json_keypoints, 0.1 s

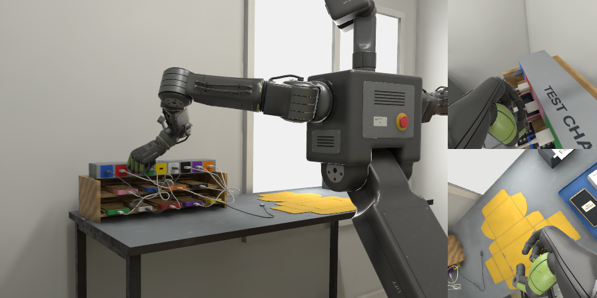R 471 -419 265, -4 91 -42, 55 -33 -77, 8, tips 17 30 107, 18 64 108, 6 44 74, -10 40 66, -21 39 59. L 578 462 146, 45 5 -89, 8 -100 -1, 0, tips 17 -41 104, 19 -52 107, 7 -45 64, -10 -42 57, -21 -41 53. Base. Camera -832 939 303, 87 -50 -5, -50 -87 1
{"right": {"points": [475.6, -528.3, 315.1, 463.6, -414.6, 276.1, 479.2, -424.0, 254.3], "thumb": [17.3, 30.2, 106.6], "index": [18.0, 63.7, 107.6], "middle": [5.8, 43.6, 74.5], "ring": [-9.8, 40.0, 66.2], "little": [-21.4, 39.0, 59.3]}, "left": {"points": [524.0, 456.2, 253.2, 578.9, 451.7, 146.1, 577.3, 471.6, 146.3], "thumb": [17.4, -40.5, 104.5], "index": [19.2, -52.2, 106.8], "middle": [6.7, -45.0, 64.3], "ring": [-9.9, -42.5, 57.4], "little": [-21.4, -40.9, 52.8]}, "base": [0.0, 0.0, 0.000]}

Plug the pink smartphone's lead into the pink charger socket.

{"right": {"points": [475.5, -529.0, 314.9, 463.6, -415.2, 275.9, 479.2, -424.7, 254.0], "thumb": [17.3, 30.1, 106.6], "index": [17.5, 63.2, 107.7], "middle": [5.7, 43.8, 74.8], "ring": [-9.9, 40.0, 66.3], "little": [-20.9, 39.2, 59.1]}, "left": {"points": [525.6, 454.4, 254.1, 580.9, 444.5, 147.0, 578.4, 475.3, 147.3], "thumb": [17.4, -27.8, 106.7], "index": [17.1, -66.2, 107.9], "middle": [6.7, -44.5, 69.3], "ring": [-9.9, -40.8, 64.7], "little": [-21.2, -39.5, 57.5]}}
